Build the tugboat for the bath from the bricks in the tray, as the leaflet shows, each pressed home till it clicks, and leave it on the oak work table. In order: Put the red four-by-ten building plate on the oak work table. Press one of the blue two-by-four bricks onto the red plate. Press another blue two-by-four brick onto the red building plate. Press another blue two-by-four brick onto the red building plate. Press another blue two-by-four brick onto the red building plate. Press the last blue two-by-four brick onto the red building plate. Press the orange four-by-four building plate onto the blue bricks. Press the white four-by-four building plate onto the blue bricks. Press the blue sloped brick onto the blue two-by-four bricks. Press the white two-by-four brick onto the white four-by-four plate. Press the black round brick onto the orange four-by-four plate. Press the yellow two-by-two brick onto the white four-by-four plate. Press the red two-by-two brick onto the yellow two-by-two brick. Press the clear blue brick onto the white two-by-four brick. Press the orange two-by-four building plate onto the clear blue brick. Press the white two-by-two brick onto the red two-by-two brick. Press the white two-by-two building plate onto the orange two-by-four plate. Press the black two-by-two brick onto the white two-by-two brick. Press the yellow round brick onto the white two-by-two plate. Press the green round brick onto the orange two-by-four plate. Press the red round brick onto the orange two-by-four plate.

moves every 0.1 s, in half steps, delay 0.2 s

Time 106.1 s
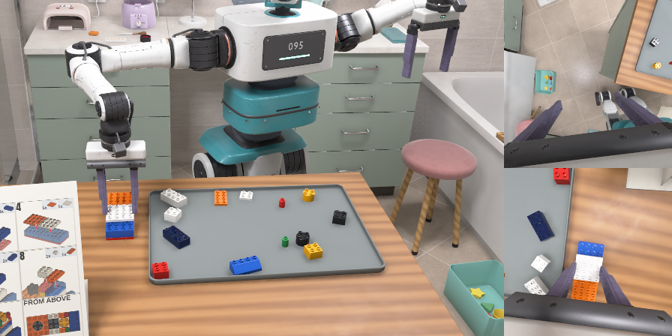C529 R430698554500600499401500485057e398630622 L625636646500600500413500451128e646595712

R498552502
R498548502
R498508494502500500500
hold
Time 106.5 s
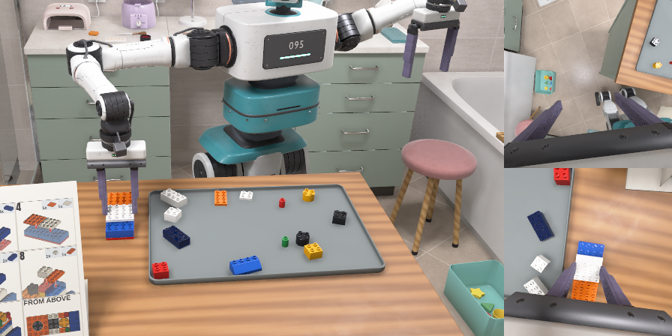C529 R430698554500600499401500485057e398630622 L625636646500600499413499451128e647595712

hold
hold
hold
R498506500
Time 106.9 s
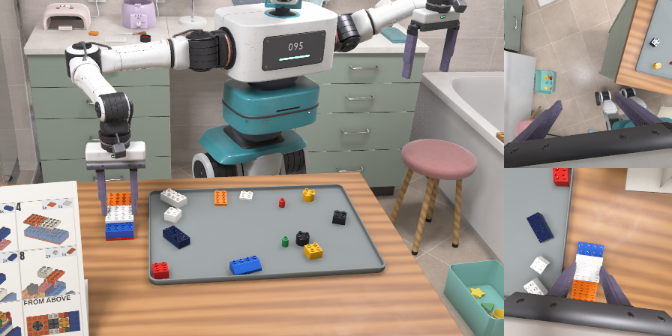C529 R429698553500600499401500485057e398630622 L625636645500600500413500451128e646595712

R498504500
R498502500
R498500500
R498498500
R500496502
R500496504
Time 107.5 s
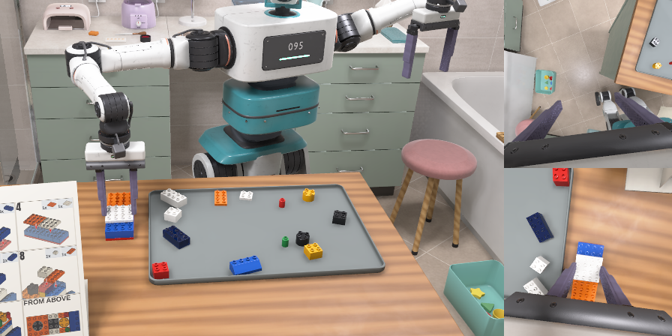C529 R429698553500600499401500485056e398630622 L625636645500600500413500451128e646595712

R500498504500502500500 L500502500
R500502502
R500506502
R500508500
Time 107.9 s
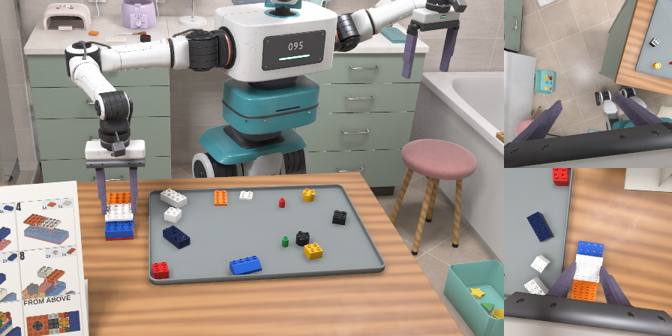C529 R429698554500600499401500486056e398630623 L624636645500600500413500451128e646595712

R500512500
R500522500
R500534500
R500546500
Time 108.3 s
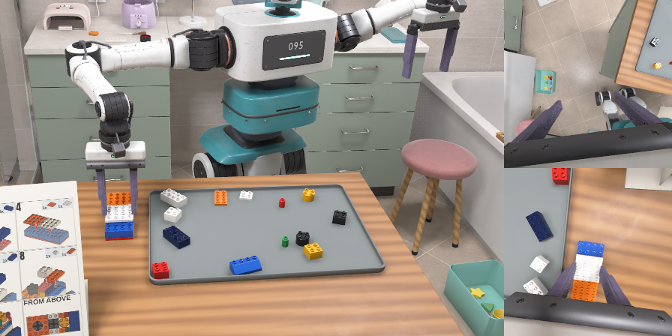C529 R429699554500600499401499486056e398629623 L625636646500600500413500451128e646595712

R500552500
R498506496500500500500
hold
hold
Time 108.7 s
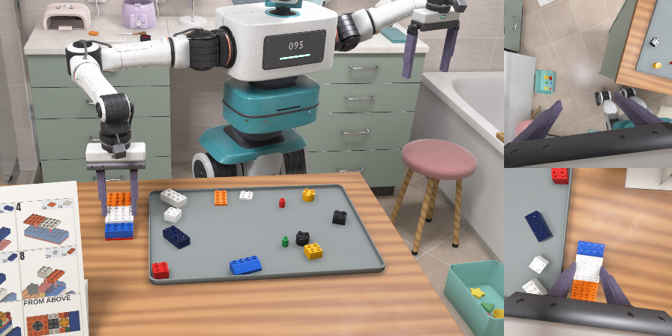C529 R429699554499600499401499486056e398629623 L625636645500600500413500451128e647595712

hold
hold
hold
R500504500500500500510
R500504500500500500509
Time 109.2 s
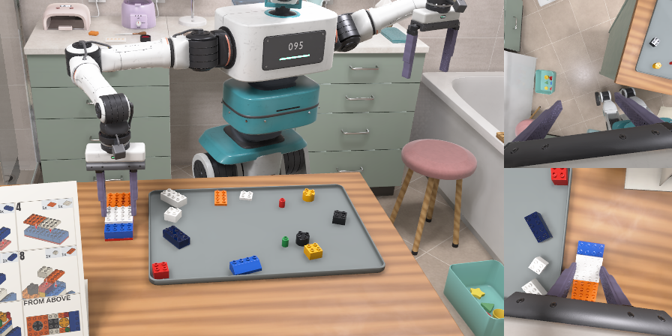C529 R429699554499600499401499486056e398629623 L625636645500600500413500451128e646595712

hold
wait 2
R500502498
hold
hold
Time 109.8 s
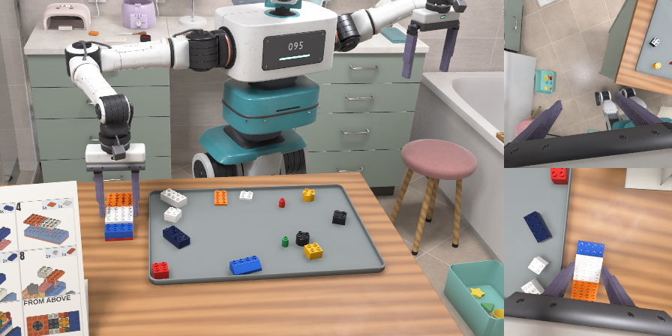C529 R429700554499600499401499486065e398629623 L625636645500600500413500451128e646595712

R500490500
R504478498
R525466487500496500500
R551464473500492500500
R572478462502492500500
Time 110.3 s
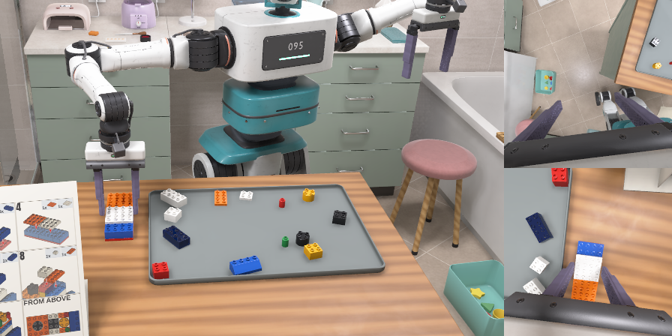C529 R431695552500600498401499485065e399629621 L624636645500600500413500451128e646595712

R588494453502490500500
R594502451500490500500
R594502451500490500500
R592502451500490498500
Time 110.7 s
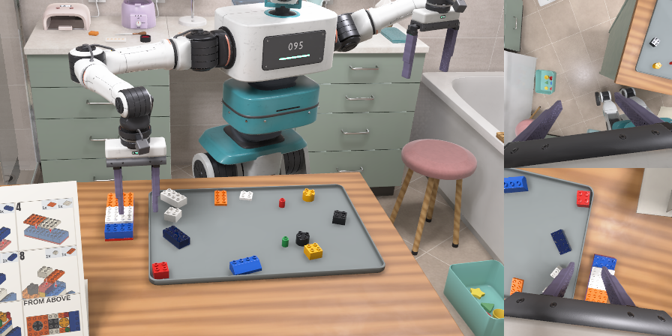C529 R450692543499600500403499478065e407628605 L625636645500600500413500451128e646595712

R594502451498490498500e563490435
R592502451498490500500e569488438
R592502451500490500500
R592502451500490500500
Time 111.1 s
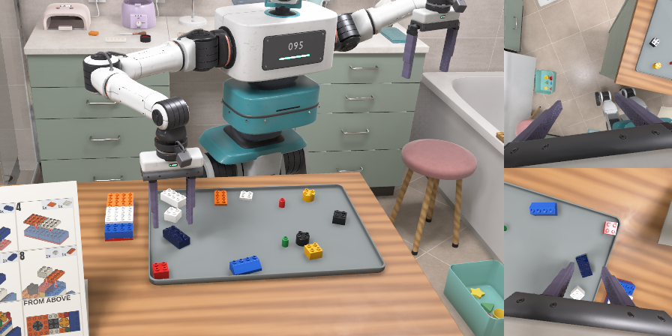C529 R470693532500600500405500470065e422626589 L624636645500600500413500451128e647595712

R592502453498490498500
R590502453498490498500
R586502456500492500500
R572506462500492500500
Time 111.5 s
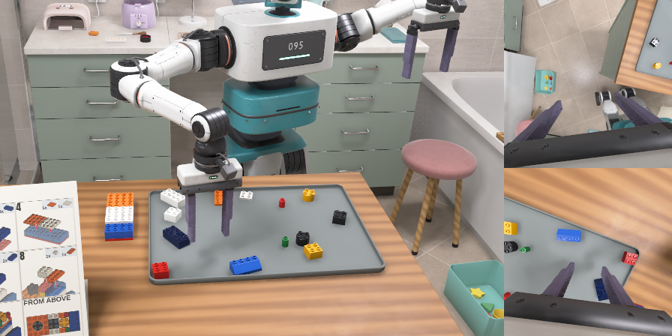C529 R488693523500600500407500464065e441626578 L625636645500600500413500451128e647595712

R555512469498494500500
R533516480
R516516491
R504510496
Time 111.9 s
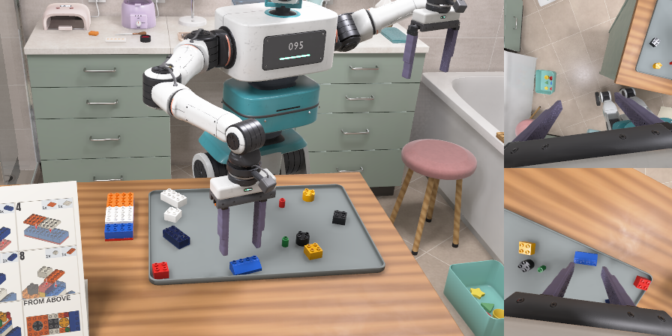C529 R504696515500600501409500459065e457627573 L625636645500600500413500451128e647595712

R500504498
hold
hold
hold
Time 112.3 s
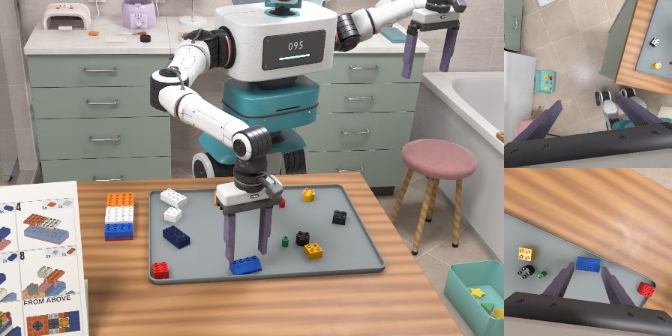C529 R504697514500600500409500459065e458627573 L625636645500600500413500451128e647595712

R498510500500498500500
R498520500
R500520500
R500514500
hold
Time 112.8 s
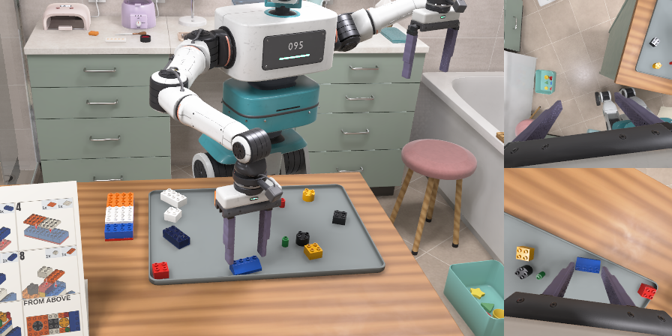C529 R504700514500600500409500458065e458629573 L625636645500600500413500451128e647595712

R500502500
R500500500500500498460
R500500500500500500460
R500500500500500500460
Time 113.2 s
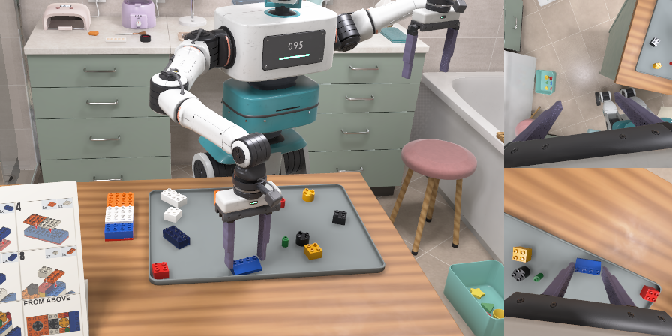C529 R504701514500600500409500458065e457629573 L625636645500600500413500451128e647595712

hold
R500500500500500500460
R500500500500500500490
R500500500500500500490
